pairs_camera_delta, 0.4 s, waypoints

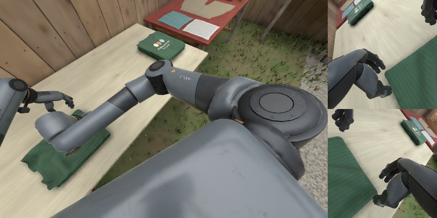R -323 89 567, -4 63 78, 20 -76 62, 46, tips 17 15 123, 26 78 125, 6 78 125, -15 79 121. L -518 2 613, -11 62 78, -55 61 -57, 47, tips 17 -15 124, 26 -79 124, 6 -78 125, -15 -78 121. Base. Camera 1450, 0 -49 -87

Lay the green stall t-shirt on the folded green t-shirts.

R: position x=-2 y=+20 z=+55 rotation rx=-1.1 ry=+10.5 rz=+19.3 grip=+1 thumb thumb_x=+0 thumb_y=+0 thumb_z=+0 index index_x=+0 index_y=+0 index_z=+0 middle middle_x=+0 middle_y=+0 middle_z=+0 ring ring_x=+0 ring_y=+0 ring_z=+0 | L: position x=+23 y=+8 z=+62 rotation rx=+0.1 ry=+0.0 rz=+0.0 grip=-1 thumb thumb_x=+0 thumb_y=+0 thumb_z=-1 index index_x=+0 index_y=+0 index_z=+0 middle middle_x=+0 middle_y=+0 middle_z=-1 ring ring_x=+0 ring_y=+0 ring_z=+0 | base forward=+0 left=+0 turn_left=+0.0
